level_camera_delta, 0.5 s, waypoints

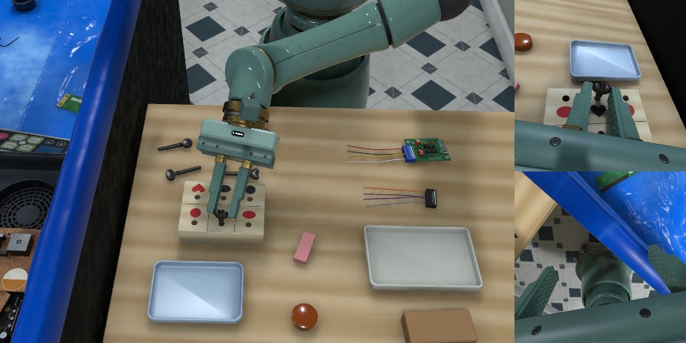R -182 517 825, 0 100 0, -82 0 57, 110. L -38 659 441, -22 50 -84, -97 0 25, 21. Camera 721, 1 79 61, 100 -2 0

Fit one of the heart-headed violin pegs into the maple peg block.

R500500500 L500502500500500500480
